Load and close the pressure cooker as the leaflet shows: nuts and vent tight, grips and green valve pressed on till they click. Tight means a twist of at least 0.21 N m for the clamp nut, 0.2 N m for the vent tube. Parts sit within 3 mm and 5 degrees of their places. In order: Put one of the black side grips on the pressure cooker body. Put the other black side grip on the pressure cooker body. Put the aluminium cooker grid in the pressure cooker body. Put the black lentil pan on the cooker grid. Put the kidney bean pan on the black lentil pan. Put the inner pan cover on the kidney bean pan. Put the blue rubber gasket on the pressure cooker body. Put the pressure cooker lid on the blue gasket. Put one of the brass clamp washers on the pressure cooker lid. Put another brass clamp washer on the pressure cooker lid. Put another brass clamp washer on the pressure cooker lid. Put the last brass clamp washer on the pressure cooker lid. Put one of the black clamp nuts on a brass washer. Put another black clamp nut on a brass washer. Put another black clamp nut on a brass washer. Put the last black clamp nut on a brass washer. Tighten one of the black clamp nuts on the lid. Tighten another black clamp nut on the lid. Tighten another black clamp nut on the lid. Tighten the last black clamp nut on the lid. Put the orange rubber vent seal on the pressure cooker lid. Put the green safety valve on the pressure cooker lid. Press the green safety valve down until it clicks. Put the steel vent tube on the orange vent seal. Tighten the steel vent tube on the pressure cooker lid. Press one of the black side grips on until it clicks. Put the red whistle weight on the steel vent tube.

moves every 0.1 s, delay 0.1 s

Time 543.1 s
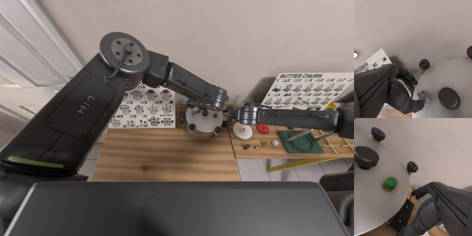C559 R572639332500600500512500599079t512493604i520586606m506585605r492534555l482533550e622556271 L527624337500600500550500414032t512483605i520439606m506439606r492467556l482467550e474542308 E500558

Rt500507501i500494500m500495500 L499517498e500519501
Ri500491499m500495500 L499513498
R499501498t500499500i500497499m500495500
Rt501500500i500501500m500499500
Rt501514501i499495501m500494500r500500499l500500499
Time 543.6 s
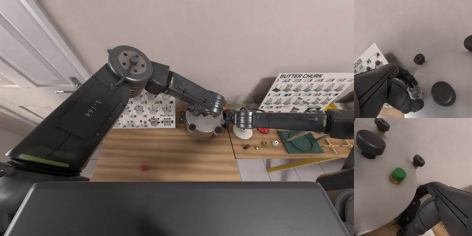C559 R572644331501600499512501599071t512497605i520580605m506580605r492534555l482533550e621558273 L527630337500600500550500414030t512482605i519439606m506439606r492467556l482467550e474548308 E500558

Rt501528500i499488502m499487500r500500497l500500498
Rt502536497i499483501m499482498
Ri499483501l501500498
Ri499482500m500481497r500500498l501501498 L499500499t500499500i500502500m500502500
Rm500481498r500500498
Rt501534496r500500498l500500498 Lt500494500i500507500m500506500
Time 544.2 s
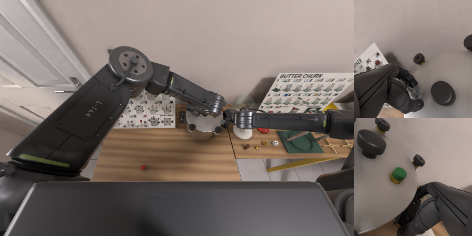C559 R572644331501600500512500599066t513501605i520579606m505579605r492534552l483533547e621558273 L527631337500600500550500414030t512482605i519440606m506440606r492467556l482467550e474549308 E500558

Lt500489500i500507500m500506500
Rm499482498r500500498l500500498 Lt500494500i500507500m500506500
Lt500500499i500502499m500506499
Lt501489497i499508498m499505498r500499499l500500499
Rm500482498r500501499l500501499 Lt502478493i499512496m499509496r500500498l500500498
Lt503470488i498515495m499512494r500500497
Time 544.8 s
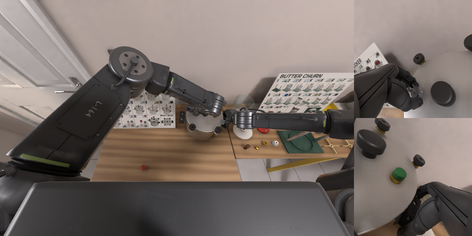C559 R572644331501600500512500599066t512500605i520579606m505579605r492534549l482534544e621558273 L527631337500600500550500414019t512478605i520446606m506446606r492466555l482467550e474549308 E500558

Ll501500498
Rr499501499l500501499 Lt504472488i497516494m500513493r500500498l501499498
L498499499m500513494r500500498
Lr500500498l500500498
hold
Lr500500498l500500498
hold
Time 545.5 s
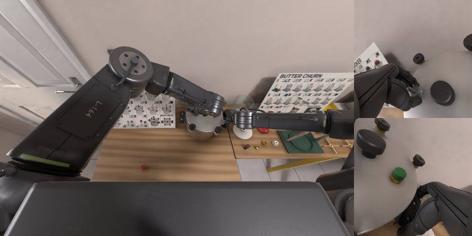C559 R571644331501600500512500599066t513500605i520579606m506579605r491536547l482536543e621558273 L527631337500600500550500414016t512475605i521447606m506447605r492467550l482466545e474549308 E500558

L498499499500501500500
L498499499500507500500t505472488r500499498l500499499e493504503
L498499499500513500500
L498499499500518500500e481507506
L499499499500520500500e478510505
L499499499500521500500e477512505
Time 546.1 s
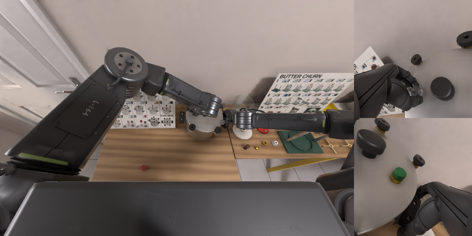C559 R572645331501600500512500599066t513501605i520579606m506579605r491536547l482536543e621558273 L527631337499600500538500408016t514476605i521447606m506448605r492466548l482465544e471549309 E500558

L499499499500521499500r499499499l500499499e475514505
L500499499500521499500e475514504
L500499498500521499500t499472488m499511495
L501499498500521500500
L500499498500520500500t496473489i497517494r500499500
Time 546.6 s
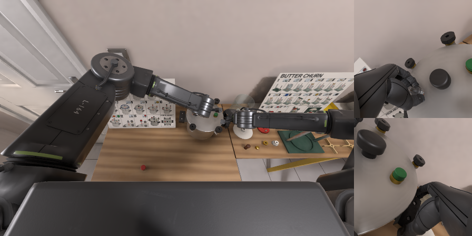C559 R572644331501600500512500599066t512500605i520579606m505579605r491536547l482536543e622558273 L527630337500600500511500401015t518475605i520446606m505449605r491465547l482464543e462553311 E500558

L500499499500514500500
Lt494473489m501509496
Lt492474489i498519493
hold
L500499498500501499500
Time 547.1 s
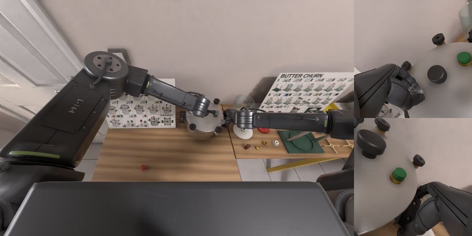C559 R572644331501600500512500599066t512500605i520579606m505579605r491536547l482536543e622558273 L527630337499600500496500400015t519475604i519445606m504449605r491464547l482464543e458553311 E500558

Lt490473488i499518493
hold
hold
L501499499500507500500t491468484i497521491m500513493
L501499499500512500500t492467483
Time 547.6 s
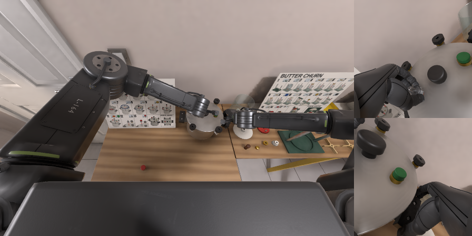C559 R572644331501600500512500599066t512500605i520579606m505579605r491536547l482536543e622558273 L527630337500600500495500400015t518474604i520445606m504449605r491464547l482464543e457553311 E500558

L501499499500512500500e495495500
Lt492466483m501514493
Lt491467483
R499500499
Lt490468484i495519493m499512494
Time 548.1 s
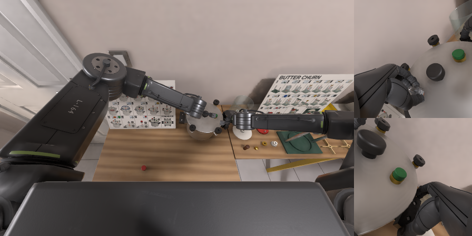C559 R572646331501600500512500599066t512500605i520579606m505579605r491536547l482536543e621559274 L527633337499600500485500401015t517475605i522446606m506449605r491464547l482464543e456554312 E500558

L502499498t489468485m499511495
L502499497499496499500t512478491i497517494m498511494
L500498496500487500500t513494499m499508496
L500498496500480500500t513498501i500507497m500506497
Rt505534496i499484500 L501498497500477500500t511499502i499506498m500505498e513517497
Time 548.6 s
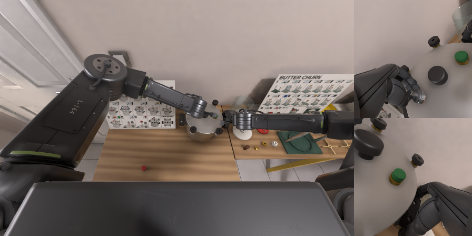C559 R572646331501600500512500599066t510501605i521579606m506579605r491536547l482536543e621559273 L527633337500600500491500400000t503456597i520455604m505453604r491464547l482464543e457554311 E500558

L502498496500480500500t509501502i499504499m500504498
Lt507511505i500496501m500496500r500502502l501501503
Rt506533497m498481498 Lt505522506i501487501m500488500r500501504l501502505
Lt504526506i501484501m500486500r500501505l501502506
L503500496t506530506i500487500l500501502
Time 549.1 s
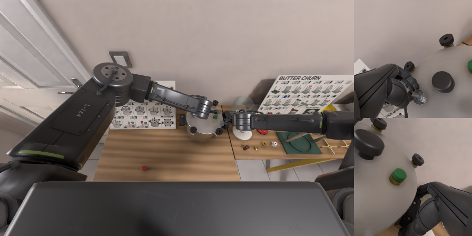C559 R572647331501600500512500599066t510501605i521579605m506580605r491536547l482536543e621559273 L527633337500600500511500401001t502460598i520447605m506445605r491465550l482466546e460560310 E500558

Rt508534497i498483501 Lt510531506m500495501l500500501
Lt513530505i499498500r500500502l500500502
Rt509534497 Lt517531504l500500501
Lt520532503l500500501
Lt523532502r500500501
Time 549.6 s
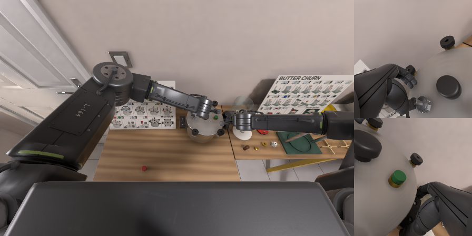C559 R572647331501600500511500599066t509501605i520579606m505580605r491536547l482536543e622559273 L527632337500600501511501401025t503474601i520437605m506437606r491466554l482467549e460559310 E500558

Rt512534497 Lt526530501r500500501
Lt525528499
Rt516534497i498484500 Lt524525499
hold
Rt517535496 Lt523522498
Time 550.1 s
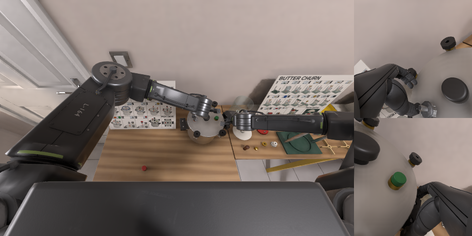C559 R573647331501600500511500599066t506501604i520578606m505580605r491536547l482536543e622559273 L527632338500600500511500401035t505484604i520438605m506437606r491466555l482467549e460559310 E500558

Lt522522499
Rt519535496i498484500
Lt521521499
Lt519521499
Rt520535496m498481498 Lt520521499
Lt520520499
hold
Rt521536495i497484500 Lt519519500
Lt518518500
Lt517517500
Lt517516500
Lt516515500
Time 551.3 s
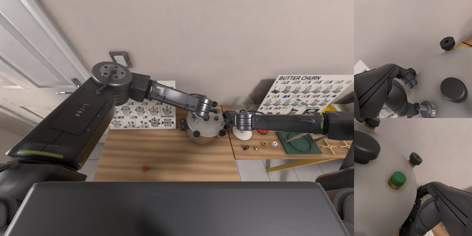C559 R572647331501600500510500600066t510500605i519578606m505580605r491536547l482536543e622559273 L527632337500600500511500401034t504483603i520438605m506437606r491466555l482467549e459559310 E500558

Rt520536495 Lt516515500
L503503495t516514500
L501502496t516513501
L500501497t512505502i500501500m500501499e503497500
L499500498t510496502i500504500m499504499r500500499l501500499e504492501
L498499499t507503502i500498500m500498500r500501501l500501501e504489501
L497497501t507505502e503489501
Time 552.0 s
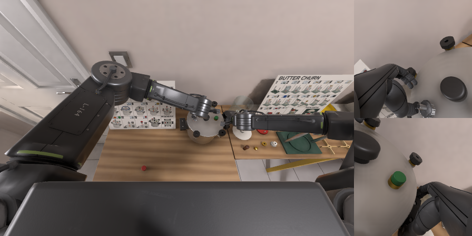C559 R572647331501600500509500600066t511500605i519579606m505580605r491536547l482536543e621559273 L526632337500600500511500401030t505482603i520439605m505439605r491466555l482467549e459558311 E500558

L496493502t511508502r500500501l500500501e502488500
L496490501t512508502m500499500e500488501
R498499499 L497485500t512506501e500483501
L498483498t510505501e501482500
L498480499t506504500e500482500
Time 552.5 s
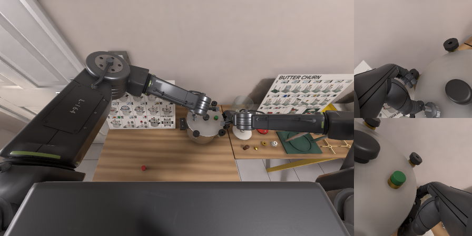C559 R572646331501600500509500600066t512500605i519579606m505580605r491536547l482536543e621559273 L525629338500600500511500401036t514485605i520436605m505436605r492466556l482467550e459552311 E500558

L498481498t501503500e502481499
L498485499t498502500e503484499
L498491499t495498500e503489499
Lt495497500e501497500
Lt496497499
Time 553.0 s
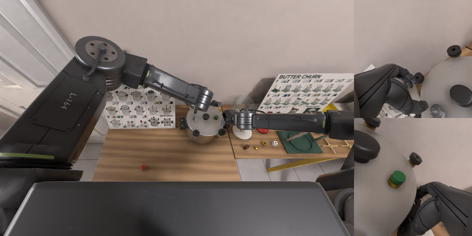C559 R572646331501600500509500600067t512500605i519579606m505580605r491536547l482536543e621559273 L525622338500600500512500401040t517488605i520436605m505436605r492466556l482467550e459544311 E500558

hold
hold
R498499500500500500500 Lt499500500
R499499500500497500500e502504496
R499499500500494500500e504505493
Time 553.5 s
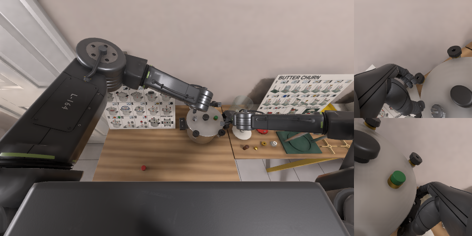C559 R572647331501600500509500600067t512500605i519579606m505580605r491536547l482536543e621559274 L525623339500600500512500401037t513485604i520436605m505436605r492466556l482467550e458546311 E500558

R499499500500493500500
R499499500500495500500 L498499499
Rt512536495m498482498
hold
Rt508536495i499484500m499483498
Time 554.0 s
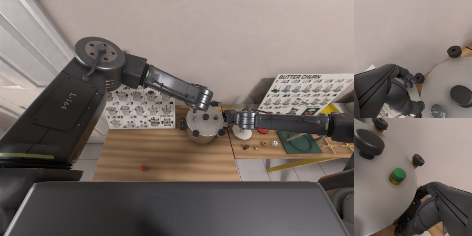C559 R572646331501600500499500600066t518500605i518579606m504578605r491536547l482536543e622559271 L524622339500600500512500401037t512485604i520436605m505436605r492466556l482467550e458545311 E500558

hold
Rt507536496m500483498
R499499499500500500500
Rt505535496i500484500
hold
Rt504535496m501483498
R499499499500500500500
Rt502535496
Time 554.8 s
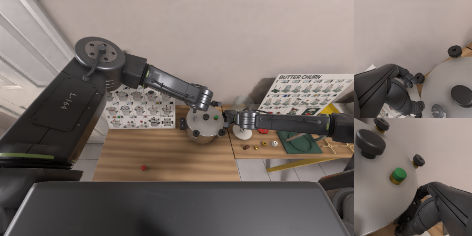C559 R572646331501600500497500600066t517500605i518579605m504579605r491536547l482536543e623559270 L524622339500600500512500401037t512485604i520436605m505436605r492466556l482467550e458545311 E500558

hold
Rt500535496i500484500
Rt500525499i500489501m500488499
Rt500507500i500497500m500496500
Rt501499500i500501500m500501500
Rt501499500i500501500m500501500
Rt501499500i500502500m500502500
Rt500499500i500502500m500502500
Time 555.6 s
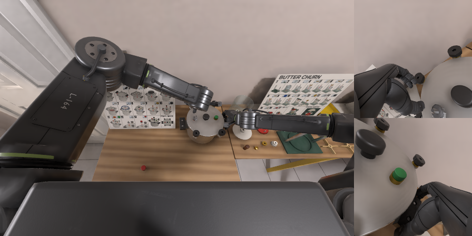C559 R572646331501600500497500600071t517497605i518581605m504580605r491536547l482536543e623559270 L525622338500600500512500401037t512485604i520436605m505436605r492466556l482467550e459545311 E500558

Rt500497500i500504500m500504500
hold
Rt498498500i501502500m501503500r500499504l500500502
Rt497499500r500499503l501498504
Rt497499500m501501500r501498504l501498505
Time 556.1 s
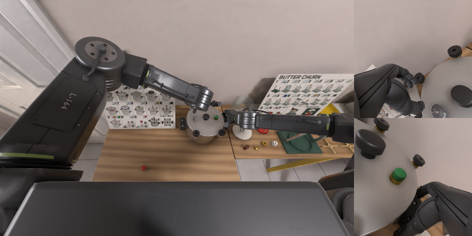C559 R572646331501600500497500600079t516494604i519586605m504585605r491535549l481535544e623559270 L525622338500600500512500401037t512485604i520436605m505436605r492466556l482467550e459545311 E500558

Rt497499500r500499504l500499503
Rr500500504
Rl500500501
Rr500500502l500500501
hold
Rt500501500i501499500l501499502
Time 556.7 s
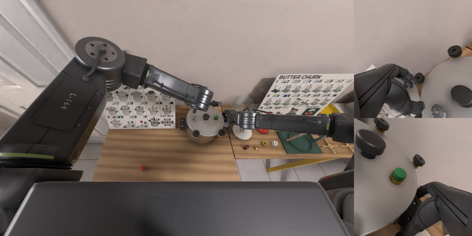C559 R572646331501600500497500600080t513493604i519586605m505585605r492534555l482534549e623559270 L525622338500600500512500401037t512485604i520436605m505436605r492466556l482467550e459545311 E500558

Rt500505500i501494500m501495500l501499501
R498499500501502501500t500505500
Rt500505500i500495500m500495500
Rt500499500i500499500m500495500
Rt500502500i500498500m500499500
Rt501516501i499492501m500494500r500500499l500500499
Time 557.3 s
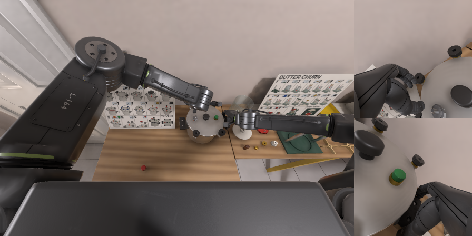C559 R572646331500600500499500600071t512496604i520580605m505579605r492534556l482533550e623559270 L525622338500600500512500401037t512485604i520436605m505436605r492466556l482467550e458545311 E500558

Rt502530499i499486501m500489499r500500497l500500498
Rt503537497i499482500m500484498
Ri499482500l501500498
R499501499t503536496i499480500m499483498r500500498l501501498
R499502499r500500498
R499503499r500500498l500500498
R499505499
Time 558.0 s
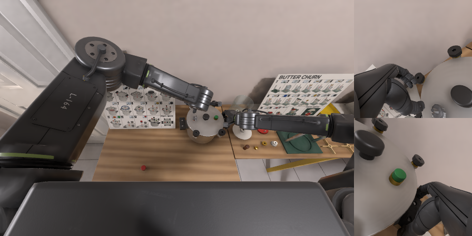C559 R572646332500600500499500600066t512500605i520578605m505579605r492534552l483534546e623560271 L525622339500600500512500401037t512485604i520436605m505436605r492466556l482467550e459545311 E500558

R499506499r500500498l500500498
R499506499
R499506499
Rr500501498l500501499
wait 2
R500503499
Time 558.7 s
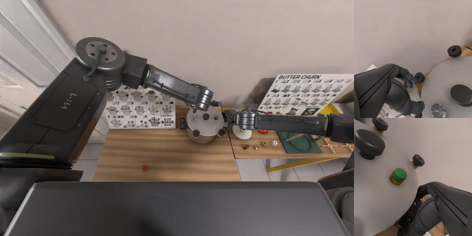C559 R572647332500600501499499600066t512500605i520578605m505578605r492534548l482534543e623560271 L525622339500600500512500401037t512485604i520436605m505436605r492466556l482467550e459545312 E500558

R500501499
R500499499
R499498499
hold
hold
hold
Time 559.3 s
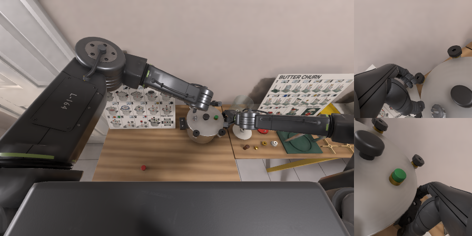C559 R572646332500600500499500600066t512499605i520578605m505578605r492534548l482534543e623560270 L525622339500600500512500401037t512485604i520436605m505436605r492466556l482467550e459545311 E500558

L501496491t500498500i500501500m500501500
L504494484t501491499i500504500m500504499r500500499l500500499
L506495478t500497500i500501500m500502500r500500499e503505500
L507499478t500502500m500500501r500501500l501500500e505510500
L506505480r500500501e506514500
L505509485m500499500
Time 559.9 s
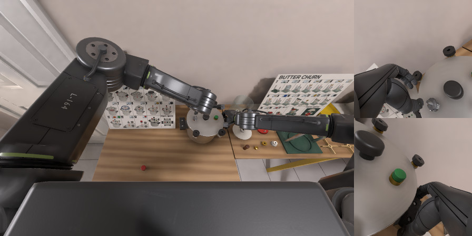C559 R572646331500600500499500600066t512500605i520578605m505578605r492534548l482534543e623560270 L526621333500600500512500401031t513481604i520438605m505438605r492466555l482467550e459546311 E500558

L503508490
hold
hold
hold
hold
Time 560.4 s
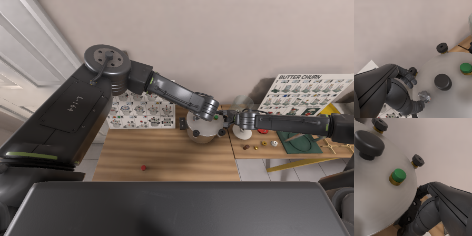C559 R572646331500600500499500600066t512500605i520578605m505578605r492534548l482534543e623560270 L528624330500600500512500401035t513484604i520437605m505437605r492466556l483467550e461549311 E500558

L499506499t500497500i500501500m500501500
L499513499t501487498i500506499m500506498r500500498l500500499
L499519499t500497500i500501500m500502500r500500499l499500500e502519499
L498521499t501488497i500507499m500507498r500500498l500500499e501523499
L498518499t499505501i500499501m500498501r500500501l500500501e500521499
Rt504537495i498481499r500501499l500501499 L498514499
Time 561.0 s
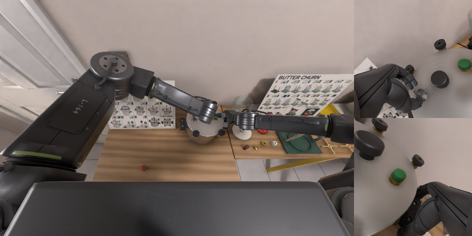C559 R572647331500600500499500600066t512500605i520578605m505578605r492534548l482534543e622560271 L528629330500600500512500401023t513476603i520441605m505441604r492466554l482467550e461554311 E500558

Lt499508502
L499503500t500504501
L499501499
hold
Rt504535496i499482500r499501500
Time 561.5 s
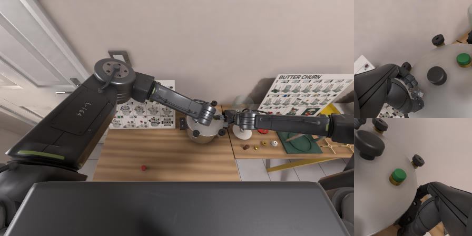C559 R572646331500600500499500600066t512500604i520578605m505578605r492535547l482535542e623560270 L528632330500600500512500401031t512483605i520440606m505439605r492466556l482467550e461557311 E500558

hold
Lt500492500i500506500m500506500
Lt500488500m500511500
Lt500493500i500507500m500511500
Lt500500499i500507500m500503500
Lt502483494i499508497m499506496r500500499l500500499
Lt504469487i498514494m499513493r500500497l500500498
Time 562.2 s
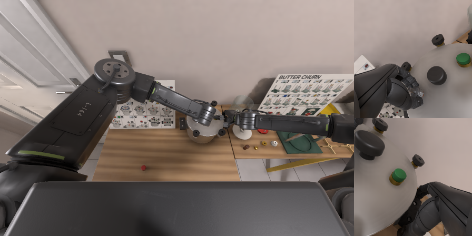C559 R572646331500600500499500600066t512500604i520578605m505578605r491536547l482535542e623560270 L528632330500600500512500401020t512478605i520446606m506446606r492466556l482467551e461557311 E500558

Lt506459478i497519491m499518490l501500498
Lt505461479m499517491l501500498
Lt506462480r500500498l501500498
Lr500500498
Li497520491m503514493r500500498l500500498
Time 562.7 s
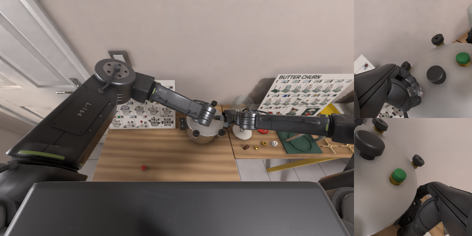C559 R572646332500600500499500600066t512500604i520578605m505578605r491536547l482535542e623560270 L528633330500600500512500401014t511474604i520446605m501450604r492466552l483467548e461557311 E500558

hold
Lt507463480m503513494r500500498l500500498
hold
Lt507466482i493519492m500511494r500499498l500499498
L502499499500506499500t507467483i493518492r500499498e496505500
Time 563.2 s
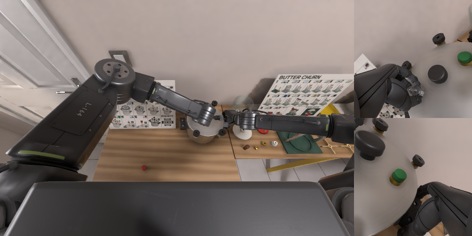C559 R572646332500600500499500600066t512500604i519578605m505578605r491536547l482535542e623560270 L528632330500600500512500401013t511474604i524447605m504450604r492466550l482467545e462557311 E500558

L503499500500510499500t507468485m501510495
L502499500500510499500r500499499l500499499
Lt506467484
hold
hold
